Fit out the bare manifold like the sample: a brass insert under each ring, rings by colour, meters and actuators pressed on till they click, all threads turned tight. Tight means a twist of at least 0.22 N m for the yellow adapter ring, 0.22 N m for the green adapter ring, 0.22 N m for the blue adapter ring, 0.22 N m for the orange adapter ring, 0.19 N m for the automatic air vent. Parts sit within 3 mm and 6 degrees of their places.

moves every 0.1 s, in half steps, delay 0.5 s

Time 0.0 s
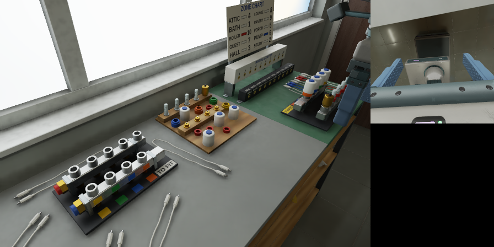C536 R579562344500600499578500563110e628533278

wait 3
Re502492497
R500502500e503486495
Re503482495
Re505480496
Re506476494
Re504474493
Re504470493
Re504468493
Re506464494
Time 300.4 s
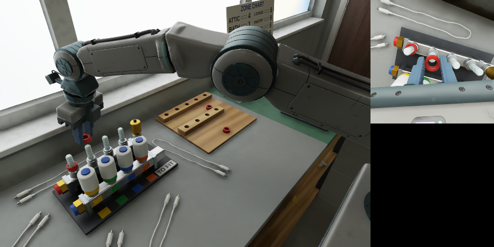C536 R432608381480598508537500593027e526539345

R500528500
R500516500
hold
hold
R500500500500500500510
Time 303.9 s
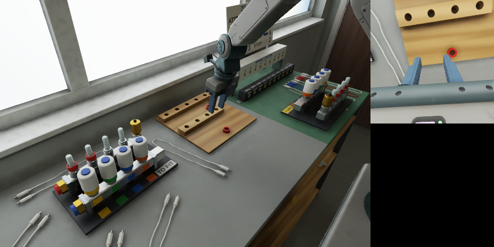C536 R535618433490599512578501563039e569500369

hold
hold
hold
hold
hold
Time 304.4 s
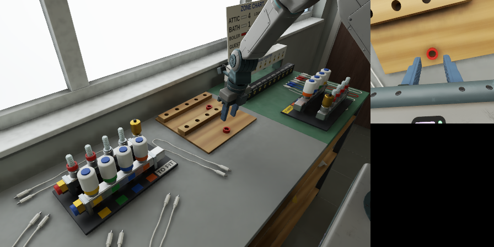C536 R543628437491599512581500559039e569504374

R498500499
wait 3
R502522501
R502544501
R499556502
R499554502
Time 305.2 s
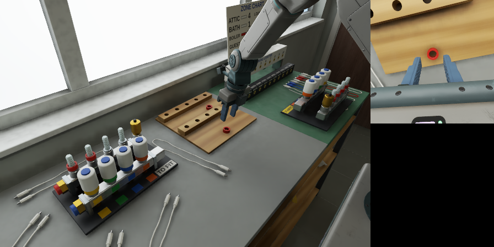C536 R543628437491599512581500559039e569504374

R500544500
R500532500
R500516500
hold
hold
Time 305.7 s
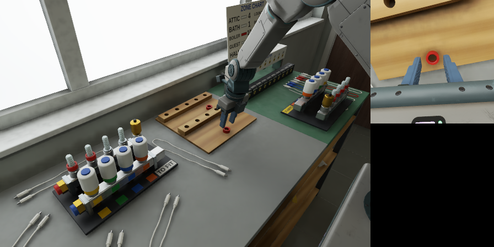C536 R543637437492599512581500559039e568509378

R500500500500500500484
R500496500
R498480499
R494456495
R477428487500498500500
R458410479500494500500
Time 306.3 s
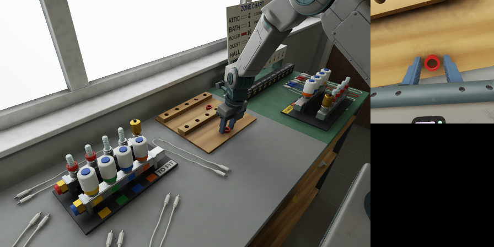C536 R543643437491599512581500559039e566513381

R437406470500490500500
R420412462500488500500
R407424457500488500500
R399434454500488500500
R394444450500486500500
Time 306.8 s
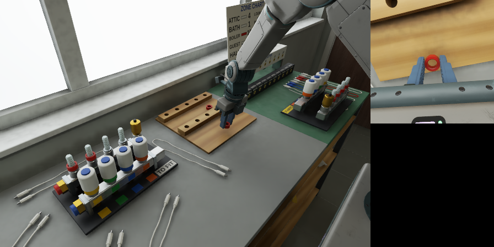C536 R539631436491599512580500560026e567505373

R392452450500484500500
R388458448500484500500
R387466449500484500500
R386472448499484502500e453528473
R384476447499486502500e450534476
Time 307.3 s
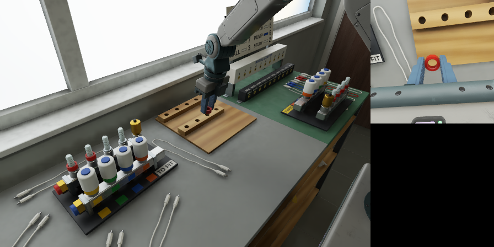C536 R519612426490599511574500567026e563499361

R384482444500486500500
R384486447500486500500
R383496448500486500500
R386504448500488500500
R392518450499490502500
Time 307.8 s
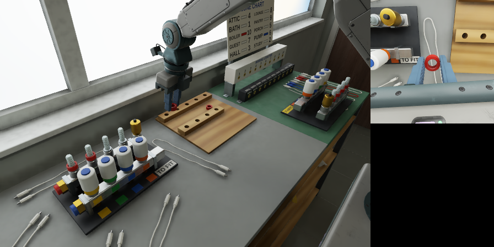C536 R486600411488599509562500578026e550505351

R402528456500492503500
R431538471500494503500
R464538484502496501500
R488522496
R496506499499498502500
